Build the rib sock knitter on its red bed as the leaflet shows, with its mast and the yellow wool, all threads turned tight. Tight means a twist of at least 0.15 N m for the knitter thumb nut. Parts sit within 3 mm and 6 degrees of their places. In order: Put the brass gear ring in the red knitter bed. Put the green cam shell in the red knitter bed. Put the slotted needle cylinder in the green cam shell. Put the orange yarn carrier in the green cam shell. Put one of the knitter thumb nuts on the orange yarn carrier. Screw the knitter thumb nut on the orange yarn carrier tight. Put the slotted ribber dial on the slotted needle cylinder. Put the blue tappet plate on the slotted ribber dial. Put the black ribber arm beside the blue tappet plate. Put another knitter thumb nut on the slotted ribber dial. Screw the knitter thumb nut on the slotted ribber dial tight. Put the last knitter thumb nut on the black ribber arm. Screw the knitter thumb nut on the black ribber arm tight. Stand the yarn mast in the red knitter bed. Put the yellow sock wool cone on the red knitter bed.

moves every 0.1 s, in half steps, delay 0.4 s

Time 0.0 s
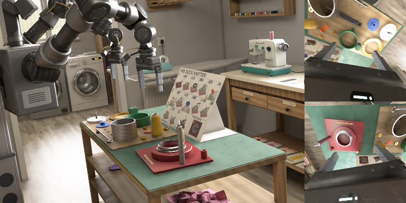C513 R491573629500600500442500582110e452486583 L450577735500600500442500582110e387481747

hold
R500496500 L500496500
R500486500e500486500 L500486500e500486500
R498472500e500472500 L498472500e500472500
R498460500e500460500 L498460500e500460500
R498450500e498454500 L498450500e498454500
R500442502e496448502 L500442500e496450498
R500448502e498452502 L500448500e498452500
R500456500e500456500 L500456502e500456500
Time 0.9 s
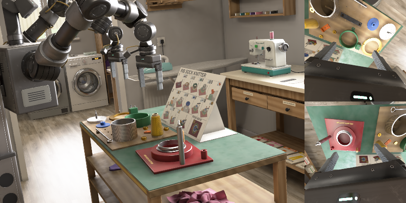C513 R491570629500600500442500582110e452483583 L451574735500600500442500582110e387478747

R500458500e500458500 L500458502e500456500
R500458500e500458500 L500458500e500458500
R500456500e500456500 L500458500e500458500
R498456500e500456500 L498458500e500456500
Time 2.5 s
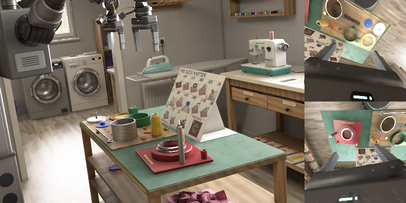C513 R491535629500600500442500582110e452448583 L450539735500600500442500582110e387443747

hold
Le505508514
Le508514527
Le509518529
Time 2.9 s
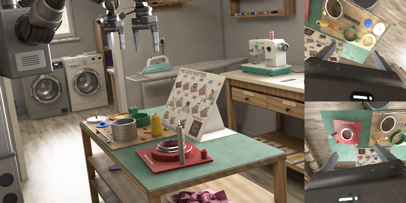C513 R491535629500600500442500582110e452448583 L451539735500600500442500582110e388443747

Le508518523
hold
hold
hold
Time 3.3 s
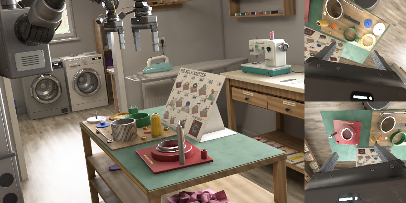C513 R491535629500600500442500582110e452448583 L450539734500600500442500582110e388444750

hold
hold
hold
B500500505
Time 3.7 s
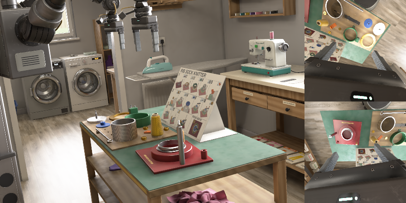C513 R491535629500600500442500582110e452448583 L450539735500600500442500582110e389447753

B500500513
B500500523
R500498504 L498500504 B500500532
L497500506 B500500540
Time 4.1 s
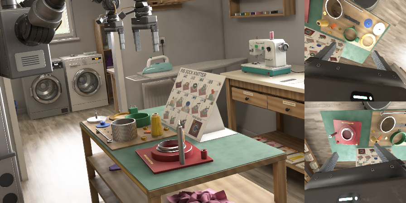C513 R491535629500600500442500582110e452448583 L450539735500600500442500582110e389447753

B500500548
R499500504 B500500555
B500500563
B500500568
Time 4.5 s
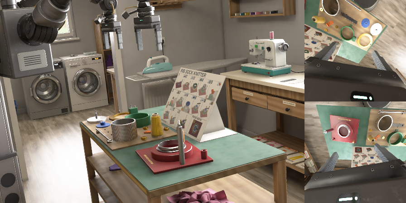C513 R494535640500600500436500577110e457448589 L446539742500600500437500577110e385447755

R498498501 L498500501 B500500574
R497498503 L497500503 B500500579
B500500582
B500500585
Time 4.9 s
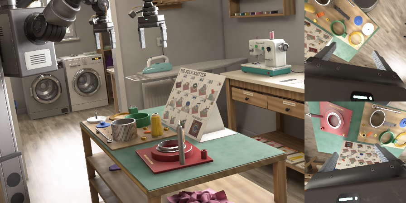C513 R497535666500600500425500566110e468448609 L433539759500600500425500566110e371447762

B500500585
B500500587
L498498499 B500500587
B500500585
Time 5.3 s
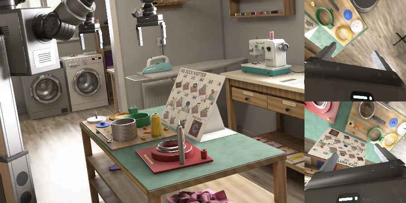C513 R494535702500600500412500547110e479448639 L410539778500600500412500547110e351447767

B500500583
B500500581
B500500577
B500500571
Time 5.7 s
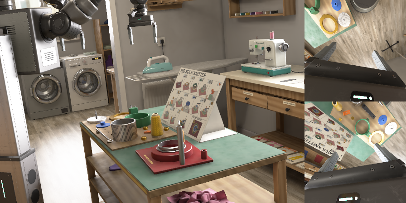C513 R482535739500600500403500524110e483448675 L382539793500600500403500524110e327447767

B500500565
B500500559
B500500552
L502500499 B500500543
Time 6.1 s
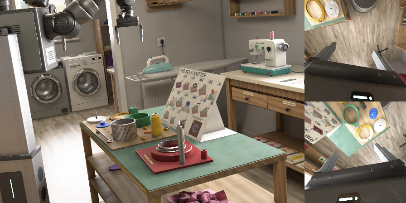C513 R463535770500600500400500502110e479448708 L354539799500600500400500502110e305447762

R501500497 L504500498 B500500534
R503500497 B500500526
B500500518
R506500498 L504498499
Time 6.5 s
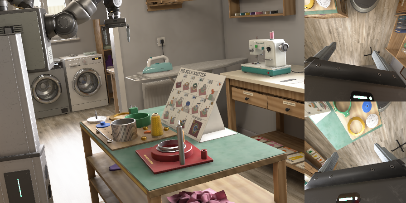C513 R446535789500600500401500485110e470448731 L333539800500600500401500485110e290447754

B496500502
B487500499
B476500500
R501496489 B465500500
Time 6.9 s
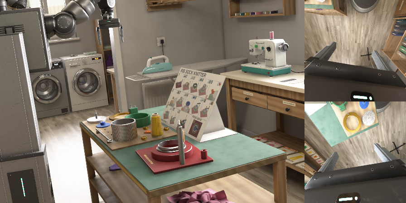C513 R438535796500600500402500478110e465448742 L324539799500600500402500478110e284447750

B455500500
B446500500
B440500500
L499500498 B433500500
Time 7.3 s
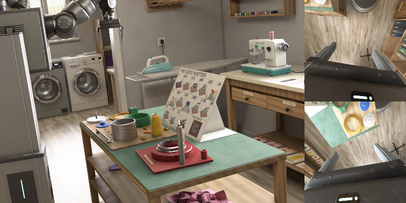C513 R439536791500600499402500478110e466448737 L326539794500600499402500478110e285447745

B431500500
B430500500
B429500500
B430500501
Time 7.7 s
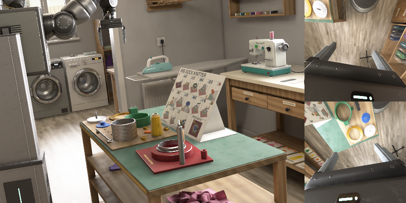C513 R444535767500600500402500478110e471448717 L331539771500600500402500478110e290447725

B435500501
B442500501
B449500500
B459500500
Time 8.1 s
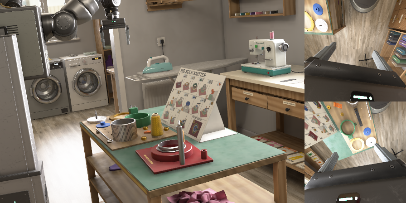C513 R451535739500600500402500478110e477448688 L337539742500600500402500478110e296447697

B468500500
B479500500
B491500500
B498500497
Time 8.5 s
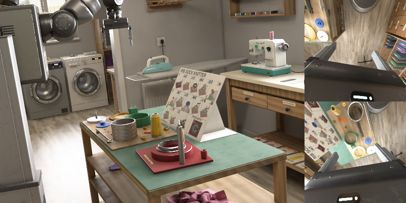C513 R456535715500600500402500478110e482448665 L342538719500600500402500478110e301447673

B500500492
B500500486
B501500480
R504498492 B500500473
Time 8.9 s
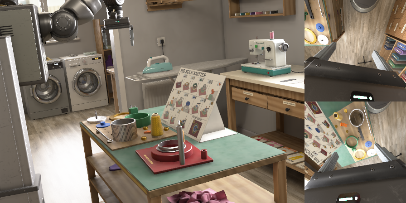C513 R457535708500600501402500478110e484448655 L344538711500600500402500478110e303447663

B500500466
L502500499 B500500461
R500500500 L503500501 B501500456
B500500451
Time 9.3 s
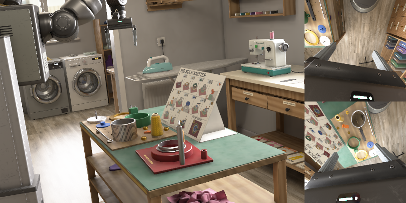C513 R462535705500600500402500482110e487448651 L349539714500600500402500482110e306447665

B500500446
B500500441
R501498495 B500500435
B500500431
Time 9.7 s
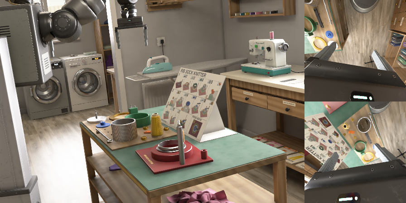C513 R475535692500600500400500494110e493448637 L364539714500600500400500494110e315447670

B500500427
R500500500 B500500425
L500500500 B500500421
B500500418
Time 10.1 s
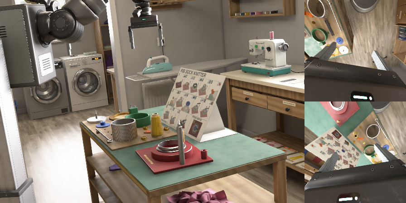C513 R492535670500600500401500511110e500448614 L386539710500600500401500511110e330447676

B500500415
B500500413
R500498497 B500500412
B500500410
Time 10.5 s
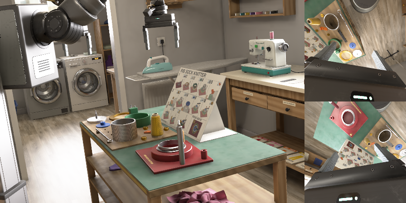C513 R507535638500600500406500533110e502448582 L413539701500600500406500533110e350447680

B500500410
R498500499 B500500410
B500500408
B500500410
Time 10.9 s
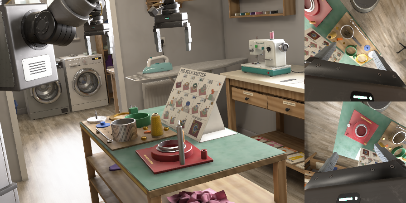C513 R516535599500600500417500555110e497448547 L440539684500600500417500555110e374447679

B500500411
B500500412
B500500414
B500500417
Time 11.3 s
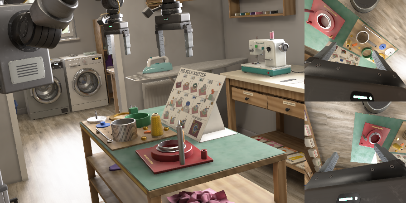C513 R514535558500600500434500575110e483449512 L463539659500600500434500575110e397447672

B500500420
B500500422
B500500426
B500500430
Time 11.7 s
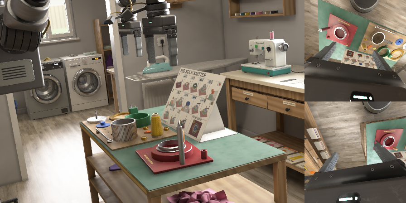C513 R503535520500600500454500589110e460449483 L478539631500600500454500589110e418447659

R499498502 B500500434
B500500438
B500500443
B500500449
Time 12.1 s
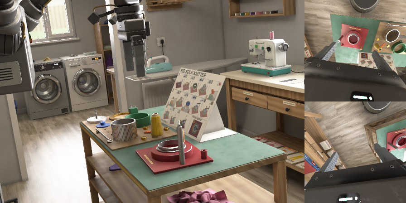C513 R485535490500600500475500597110e435449463 L485539604500600500475500597110e432447644

R502500504 B500500454
L499500503 B500500460
B500500466
B500500472
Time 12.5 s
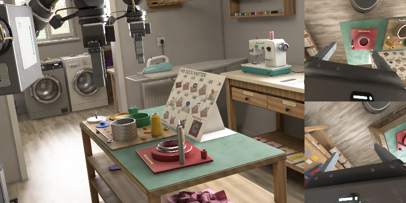C513 R466535470500600500492500600110e412448452 L486539582500600500492500600110e442447630

B500500478
L502500503 B500500484
R502498503 L501500504 B500500490
hold
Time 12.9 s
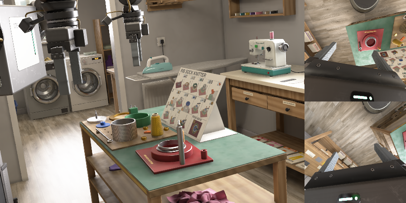C513 R453535459500600500503500600110e395448446 L485539568500600500503500600110e446447620

hold
hold
hold
hold
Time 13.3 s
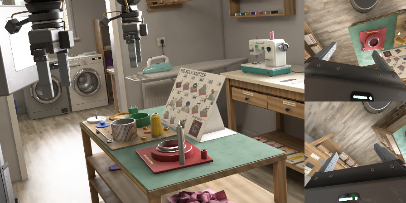C513 R448535455500600500507500600110e389448445 L484539563500600500507500600110e448447616

hold
E509500
E531500
E563500
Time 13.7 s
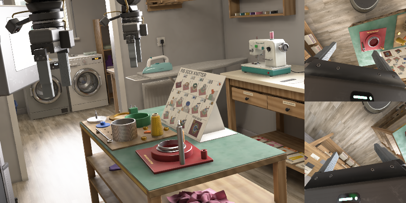C513 R448535456500600500507500600110e388448445 L484539563500600500507500600110e448447616

E597500
E626500
E644500
E650500
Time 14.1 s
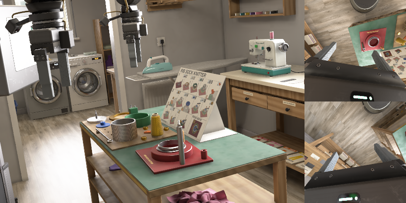C513 R448535455500600500507500600110e389448445 L484539563500600500507500600110e448447616

E643500
E624500
E594500
E558500
